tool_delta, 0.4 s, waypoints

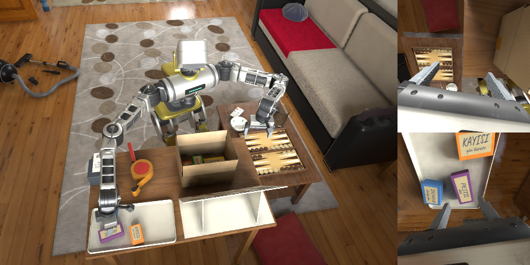R -328 1115 435, -19 98 -8, 40 0 -92, 65. L 336 1039 877, 0 100 0, -100 0 1, 109. Base. Camera 1215, 3 76 65, 100 -4 0

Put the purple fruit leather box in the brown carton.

R514507563500500500500 L500500500 B500500500
